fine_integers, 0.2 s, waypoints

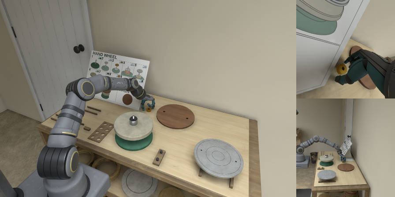R 650 -57 30, -1 0 -100, 71 -71 0, 30, tips 13 10 104, 13 69 105, 5 36 63. Base. Camera -189 -418 701, 77 33 -55, 41 -91 2
65035,-5693,2961,29029,12009,-99,3036,1268,971,10449,1263,6905,10524,521,3630,6281,0,0,0

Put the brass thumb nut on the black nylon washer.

65101,-5743,2701,28994,11992,-5,2206,1268,1571,10449,1263,6380,10524,521,3634,6308,-1,59,-1
